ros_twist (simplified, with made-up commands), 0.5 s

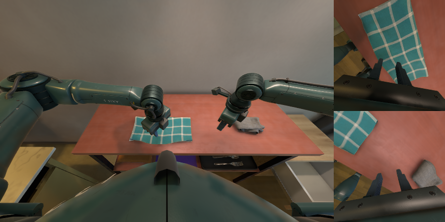R 397 -241 876, 12 -5 -99, 77 -63 12, 40. L 381 34 847, 11 -4 -99, 77 -63 11, 36. Base. Head 0 47. Camera 109 0 1266, 68 0 -73, 0 -100 0

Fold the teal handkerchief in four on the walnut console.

right_twist: {linear: {x: 0.072, y: -0.150, z: 0.026}, angular: {x: 0.09, y: 0.08, z: -0.71}}
right_gripper: {position: 0.048}
left_twist: {linear: {x: 0.049, y: -0.144, z: -0.005}, angular: {x: 0.09, y: 0.08, z: -0.72}}
left_gripper: {position: 0.044}
cmd_vel: {linear: {x: 0.000, y: 0.000}, angular: {z: 0.000}}
head: {pan: 0.00, tilt: 0.00}
